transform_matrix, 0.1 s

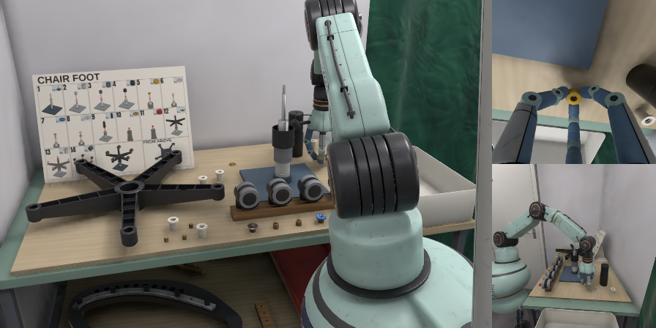R -215 -603 46, 0 0 -100, -36 -93 0, 20, tips 0 -17 147, 15 9 146, -16 9 146. Base. Camera 294 576 581, -21 -89 -40, -97 24 -2
matrix: 0.932 -0.362 -0.001 -0.215 -0.362 -0.932 0.001 -0.603 -0.001 -0.001 -1.000 0.046; gripper: 0.020; thumb: 0.000 -0.017 0.147; index: 0.015 0.009 0.146; middle: -0.016 0.009 0.146
base: 0.000 0.000 0.000

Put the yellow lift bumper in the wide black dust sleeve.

matrix: 0.932 -0.361 0.000 -0.203 -0.361 -0.932 0.000 -0.596 0.000 0.000 -1.000 0.083; gripper: 0.005; thumb: 0.000 -0.009 0.143; index: 0.004 0.003 0.141; middle: -0.005 0.002 0.141
